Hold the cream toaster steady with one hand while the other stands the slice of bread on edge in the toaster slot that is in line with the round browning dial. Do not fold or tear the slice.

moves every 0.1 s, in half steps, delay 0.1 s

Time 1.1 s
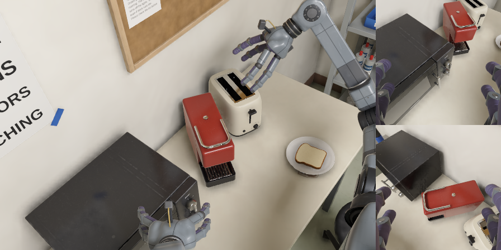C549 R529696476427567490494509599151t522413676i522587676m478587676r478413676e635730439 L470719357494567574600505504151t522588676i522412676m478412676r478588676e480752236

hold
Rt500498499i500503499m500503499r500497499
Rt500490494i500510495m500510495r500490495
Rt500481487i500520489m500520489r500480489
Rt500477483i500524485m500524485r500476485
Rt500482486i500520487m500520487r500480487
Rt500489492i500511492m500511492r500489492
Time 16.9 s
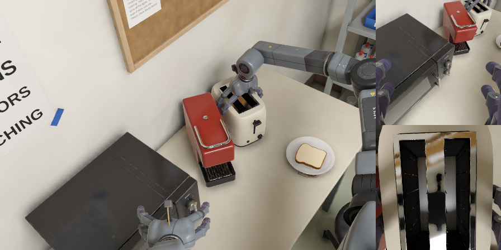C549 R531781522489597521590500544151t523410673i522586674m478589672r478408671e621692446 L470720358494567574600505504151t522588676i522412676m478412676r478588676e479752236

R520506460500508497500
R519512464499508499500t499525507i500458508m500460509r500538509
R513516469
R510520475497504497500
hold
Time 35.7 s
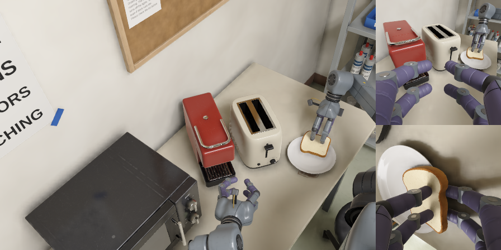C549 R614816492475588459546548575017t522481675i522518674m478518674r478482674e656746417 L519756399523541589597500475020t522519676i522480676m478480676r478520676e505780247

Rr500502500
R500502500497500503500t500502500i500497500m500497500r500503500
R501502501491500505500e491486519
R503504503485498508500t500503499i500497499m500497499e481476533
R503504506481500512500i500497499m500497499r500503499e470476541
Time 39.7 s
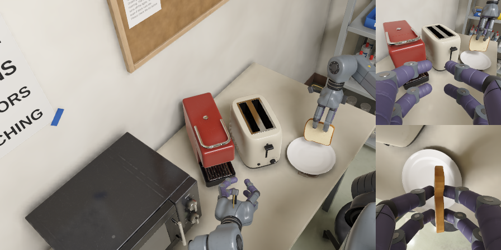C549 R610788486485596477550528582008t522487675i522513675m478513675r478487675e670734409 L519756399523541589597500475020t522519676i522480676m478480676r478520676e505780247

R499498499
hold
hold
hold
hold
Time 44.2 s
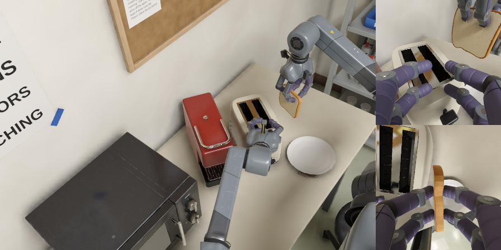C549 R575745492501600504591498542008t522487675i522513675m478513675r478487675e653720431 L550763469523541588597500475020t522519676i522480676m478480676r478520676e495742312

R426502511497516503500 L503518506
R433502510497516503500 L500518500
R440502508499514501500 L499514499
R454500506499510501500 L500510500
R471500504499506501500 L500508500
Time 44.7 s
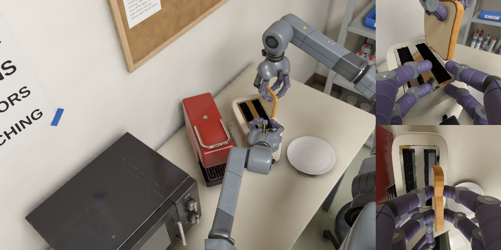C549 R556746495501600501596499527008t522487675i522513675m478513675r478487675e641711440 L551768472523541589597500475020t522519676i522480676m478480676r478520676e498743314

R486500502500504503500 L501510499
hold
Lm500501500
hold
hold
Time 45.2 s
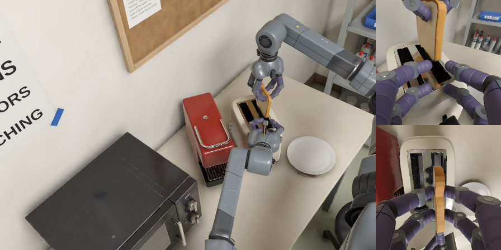C549 R552746496500600500597500524008t522487675i522513675m478513675r478487675e638708441 L551768472522540589597501475020t522519676i522480676m478479676r478520676e498743314

R501506504
R504510504 L499512499
R505520506 Lm500502500
R504528504499500499500
R501534504
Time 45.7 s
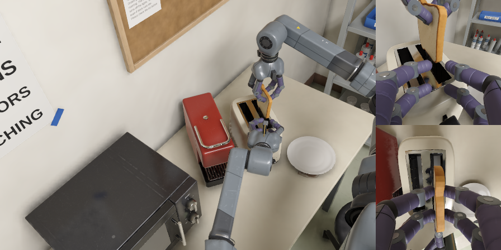C549 R552748496499600500597500524008t522487675i522513675m478513675r478487675e639709441 L551768472522540589597501475020t522519676i522480676m478480676r478520676e498743314

R499534501
R499534501
R499534501e504514496
R497536500e503516497
R497536500
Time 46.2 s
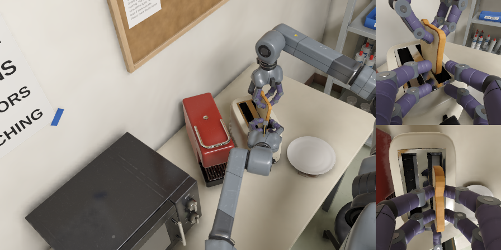C549 R552758497500600500597500524008t522487675i522513675m478513675r478487675e640711440 L551768472522540589597501475020t522519676i522480676m478480676r478520676e498743314

R499534501 Lm500503500
R500530500
R500524500 L500512500m500503499
R499518501
R499512501
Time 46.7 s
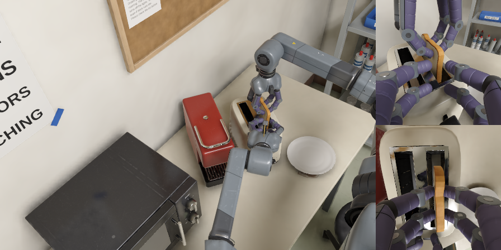C549 R552766496500600500597500524008t522487675i522513675m478513675r478487675e640713440 L551768472522540589597501475020t522519676i522480676m478480676r478520676e498743314

R500508500
hold
hold
hold
R499506501
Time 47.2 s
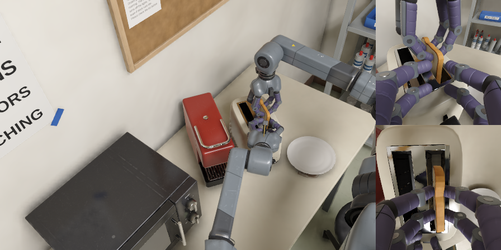C549 R552768496500600500597500524008t522487675i522513675m478513675r478487675e640713440 L551768472522540589597501475020t522519676i522480676m478480676r478520676e498743314

R499512501
R501510501t500497500i500503500m500503500r500497500
R501504501t500490501i500509501m500509501r500490501
Rt500487501i500513501m500513501r500487501
Rt500489501i500511501m500511501r500489501
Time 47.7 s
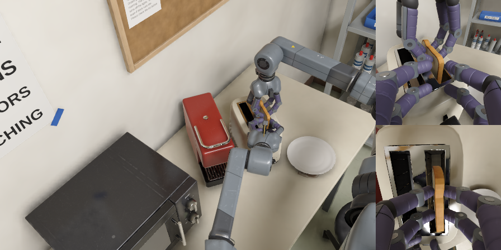C549 R552770496500600500597500524014t522483675i522516675m478516675r478484675e641713440 L551768472522540589597501475020t522519676i522480676m478480676r478520676e498743314

Rt500495500
Rm500503500
Lm500503500
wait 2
Rt500497500i500504500m500503500r500496500
R499496501
R499488501t500497500i500503500r500497500
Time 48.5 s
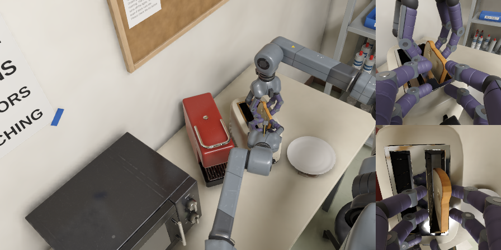C549 R552770496500600500597500524036t522472676i522528676m478528676r478472676e641713440 L551768472522540589597501475020t522519676i522480676m478480676r478520676e498743314

R500478500
R500470500
R500466500503500500500
R496464498506500500500t500496500i500504500m500504500r500496500 L500510500
R489466494510502502500 L500506500
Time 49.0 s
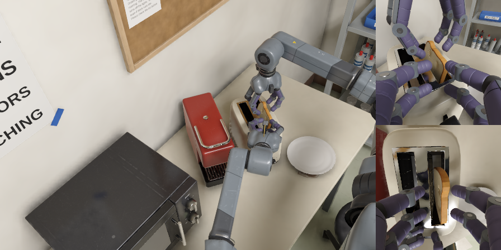C549 R552763496500600501597500524042t522469676i522531676m478530676r478469676e640713440 L551768472522540589597501475020t522519676i522480676m478480676r478520676e498743314

R483468491515502505500 L499498499
R485478489517500504500 L497486494
R488486492513500502500 L494474487
R493492495507500502500 L486470470m500499500
L475478452m500498500
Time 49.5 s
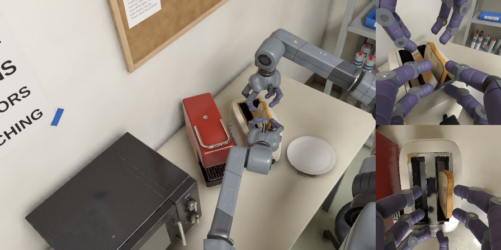C549 R548756495497599513597500523050t522466676i522534676m478534676r478466676e642715439 L550765471522541589597500475020t522519676i522480676m478483676r478520676e496742313

L469484439
R499500499 L468486432
L467488430m500499500
L469490436
L478494452
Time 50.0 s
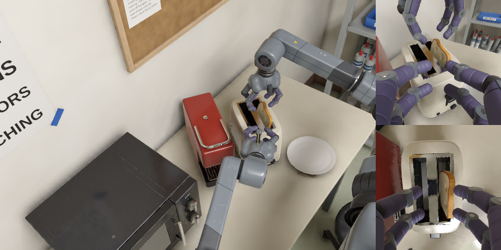C549 R548756495497599514597500523050t522466676i522535676m478534676r478465676e642715439 L542760454522540589597500476020t522519676i522480676m478481676r478520676e485743299

L486496470
L494498487
L499500496
hold
hold
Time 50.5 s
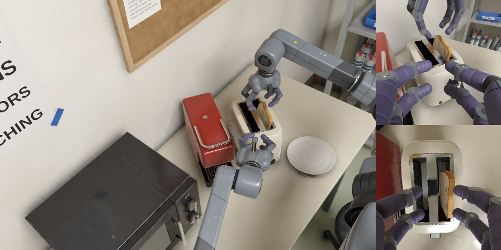C549 R548756495497599514597500523050t522465676i522535676m478534676r478465676e642715439 L539759447522541589597500475020t522519676i522480676m478480676r478520676e481743292

Rt500496500i500504500m500505500r500496500
Rt500487500i500513500m500513500r500487500
Rt500480500i500520500m500521500r500480500
Rt500475500i500525500m500525500r500475500
Rt500474500i500527500m500527500r500473500
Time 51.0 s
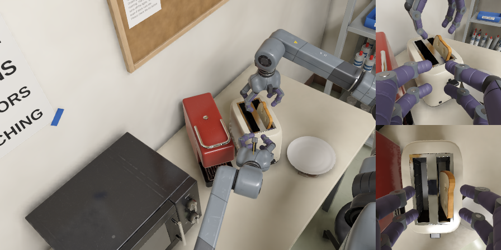C549 R548756495497599514597500523081t522449676i522549677m478550677r478451676e642715439 L539759447523541589597500475020t522519676i522480676m478480676r478520676e481743292

Rt500477500i500527499m500527499r500473499
Rt500478500i500526499m500526499r500475499
Rt500474493i500527493m500527493r500473493
Rt500474488i500526487m500526487r500473487
Rt500473482i500528484m500528484r500471484
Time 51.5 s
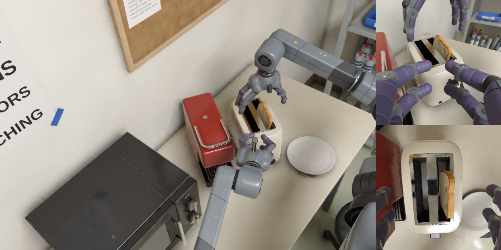C549 R548756495497599514597500523151t522409673i522592673m478592673r478409673e642715439 L539759447523541589597500475020t522519676i522480676m478480676r478520676e481743292

Rt500490494i500507497m500506497r500493497
R499504499t500508506i500492505m500492505r500508505
R497512497t500509507i500491505m500491505r500509505
R494526497497500500500
R492536497496498498500
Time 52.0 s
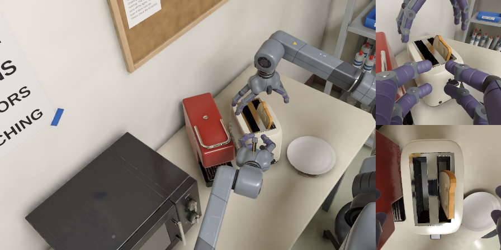C549 R548758494497599514597500523151t522400668i522600669m478600669r478400669e642715439 L539759447523541589597500475020t522519676i522480676m478480676r478520676e481743292

R489546497
R490552495497500500500
R493552495497500500500
R496546498
R499544499
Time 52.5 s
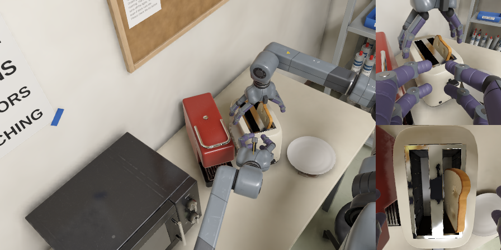C549 R545771493498599510597499524151t522399668i522600668m478600668r478399668e641715439 L539759447522541589597500475020t522519676i522480676m478480676r478520676e481743292

R499542499499500501500
R500536500
R500532500t500502501i500497502m500497502r500503502
R500524500t500505503i500494504m500494504r500506504
R500514497
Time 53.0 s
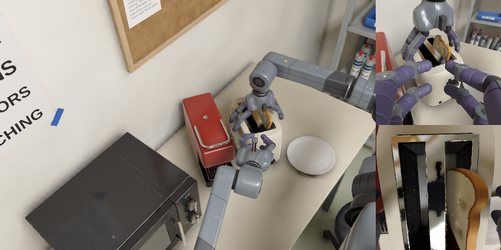C549 R545782494498599510597500524151t522400669i522599669m478599669r478401669e641715439 L539759447523541589597500475020t522519676i522480676m478480676r478520676e481743292

R501506499t500504502i500494503m500494503r500501500
R501504499t500503502i500494503m500499500
Ri500499500
Rt500504502i500490504m500488505r500513506
Rt500515505i500473508m500471509r500529510
Rt500526507i500457509m500456510r500543511
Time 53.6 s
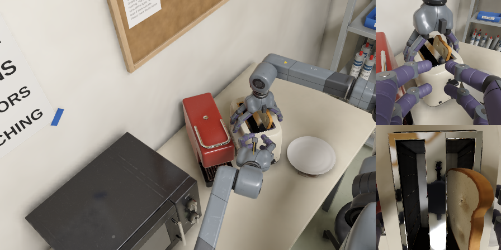C549 R545783493497599510597500524151t522405672i522594672m478595671r478402669e641715439 L539759447523541589597500475020t522519676i522480676m478480676r478520676e481743292

Rt500525506i500458508m500457509r500543510
Rt500523506
Rm500462508
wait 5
R500504500
R500500500
R500496500
R500490500
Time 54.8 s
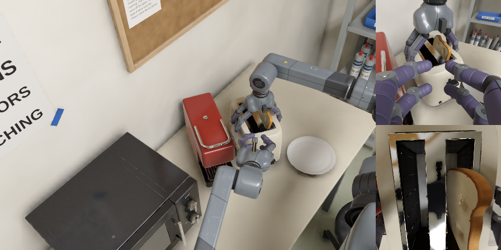C549 R545782493497599510597500524151t522409672i522587674m478588673r478409671e641715439 L539759447523541589597500475020t522519676i522480676m478480676r478520676e481743292

R500482500
R499478501
R495476510501498499500t500524506i500465507m500465507
R492472518503496500500 L500498497
R487472531501496501500
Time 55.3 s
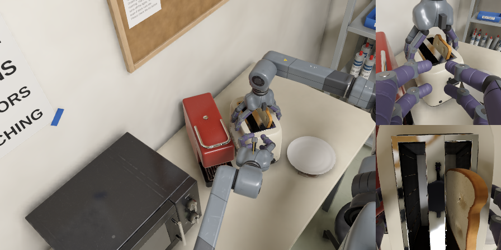C549 R545780495498600509597499525151t522410673i522586675m478586674r478410672e641715439 L539759447523541589597500475020t522519676i522480676m478480676r478520676e481743292

R484474542501494501500
R476480554503494503500
R471488564506494503500
R468496569506492503500t501521505i500460507m500461508r500538508
R465506572506492503500
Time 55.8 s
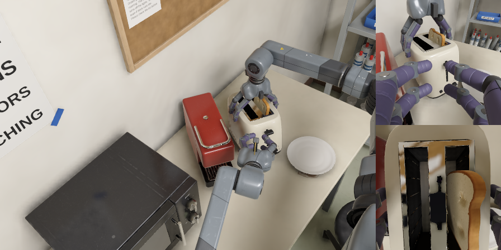C549 R542775506498600508595500531151t521412673i522588674m478589672r478412673e633707443 L539759446522540589597500475020t522519676i522480676m478480676r478520676e481743292

R462514575506492503500
R462520577506492503500
R462526577506494503500e433460510
R468530578506494503500e430462507
R472530579506494503500e426474505
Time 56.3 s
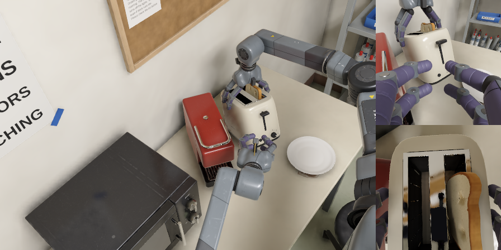C549 R535772521497600507592500538151t521412673i522587674m478591671r478412672e616694447 L539759445522540589597500476020t522519676i522480676m478480676r478520676e481743292

R476536578506494503500e426490505 L498506513
R481542574507494502500e438506503
R486546564e445512502
R492552548506496500500 L497506511
R498556534t500518504r500539510 L498506510
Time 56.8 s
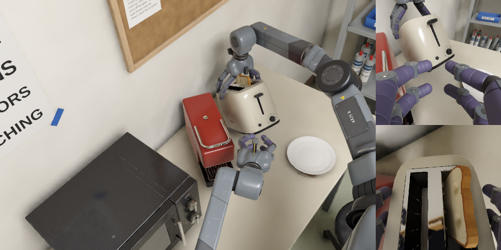C549 R529772536496600507590501543143t522418675i522580677m478586673r478408671e595690448 L539759446522540589597500475020t522519676i522480676m478480676r478520676e481743292

R502556523
R501560516e494504500 L497504508
R501562513i500467504
R502564511
R502564511
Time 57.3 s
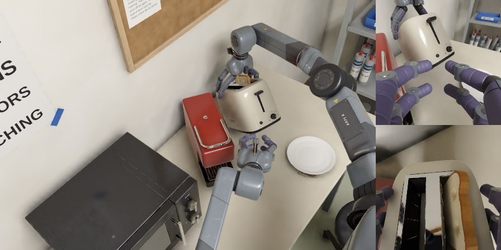C549 R529773538493600507590503544142t522417675i522579677m478583674r478405669e590692447 L539758445522540589597500475020t522519676i522480676m478480676r478520676e481743292

R502564511t500510503i500476504m500474506r500532510
Rt500504501i500492502m500491503r500511505
Rt500499500i500501500m500501500r500501501
Rt500499500i500504500m500503500r500501500
Rt499499501i500505500m500503501r500500499
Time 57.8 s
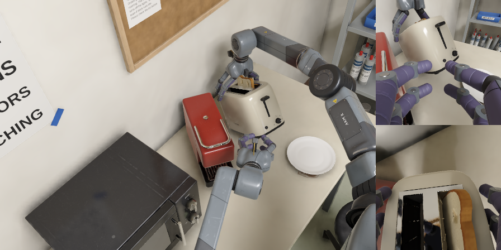C549 R529780539493600507590503544144t522415675i522578678m478586673r478401667e591694448 L539759447522541589597500476020t522519676i522480676m478480676r478520676e481743292

Rt500496500i500506500m500502501r500497498
Rt500487494i500515493m500515494r500485493
R500494494i500514493m500512495
Ri500512493r500492496
Rm500502499r500500499
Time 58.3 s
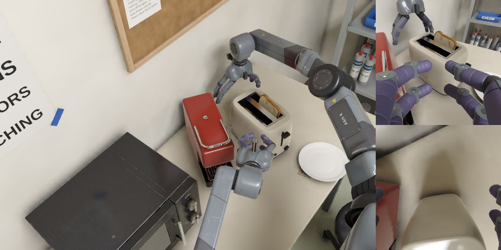C549 R529781539495599509590500544151t522403670i522594672m478598669r478389662e591693448 L539759446522540589597500475020t522519676i522480676m478480676r478520676e481743292

Rr500504502
Rr500506503
Rr500506504
Rm500499500r500507505
R500500500r500507505
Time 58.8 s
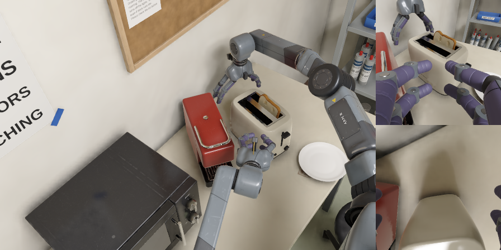C549 R529781539496599509590500544151t522401669i522598669m478599669r478395665e591693448 L539759447523541589597500475020t522519676i522480676m478480676r478520676e481743292

hold
hold
hold
hold
hold
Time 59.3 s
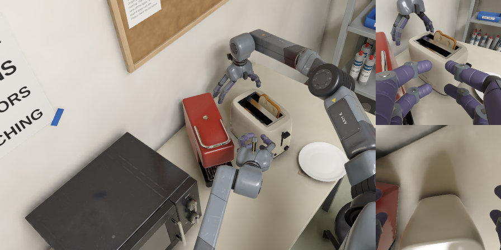C549 R529782540496599509590500544151t522402669i522598669m478598669r478401669e591693448 L539759447523541589597500475020t522519676i522480676m478480676r478520676e481743292

R502498493500498500500t500498499i500502499m500503499r500498499e509488498
R506494486500494500500e520478498
R513484475500490500500m500502499
R517480463500488500500i500501499 L501500499
R524480452500486500500e578484497
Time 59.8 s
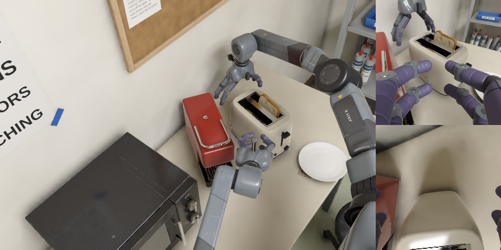C549 R531780536495599509587500549151t522400668i522600669m478600668r478400668e596689447 L538759447523541589597500475020t522519676i522480676m478480676r478520676e481743292

R532484444500488500500e595504498
R537490439500492500500e604530495
R540496437497494500500e602556491
R540500437e593580489
R538504441
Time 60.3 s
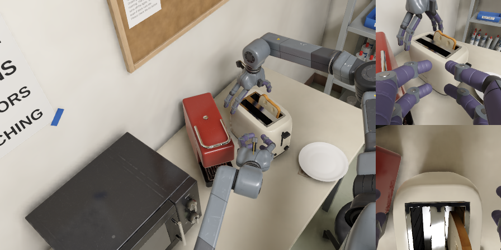C549 R540777520493599509582500557151t522400668i522600668m478601668r478400668e622694446 L539759447523541589597500475020t522519676i522480676m478480676r478520676e481743292

R539506445e562600479
R538510447e554592473
R535514455
R530518465500502497500
R521518473
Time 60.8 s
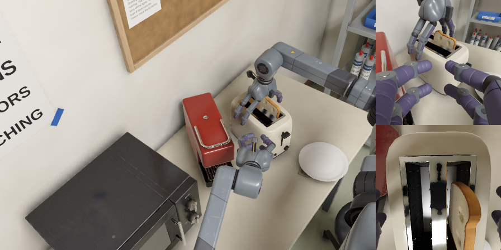C549 R549779506493599509582500557151t522399668i522600668m478601668r478400668e639719439 L539759447523541589597500475020t522519676i522480676m478480676r478520676e481743292

R515520481t500502501m500499501r500501501
R511516488t500506504i500495504m500495504r500505504
R506510492r500506504
R503506494i500495504m500494504r500502501
Rt500503502i500493504m500498501
